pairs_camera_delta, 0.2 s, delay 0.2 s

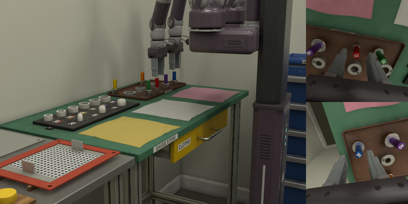R 111 -181 2119, 0 97 24, -51 20 -84, 45. L 23 -135 1933, 1 97 23, -51 20 -84, 45. Base. Camera 1262, -1 -97 -23

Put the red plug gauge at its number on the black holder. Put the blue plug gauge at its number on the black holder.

R: position x=+0 y=+7 z=+0 rotation rx=-0.1 ry=+0.0 rz=+0.0 | L: position x=-1 y=+7 z=+2 | base forward=+0 left=+0 turn_left=+0.0
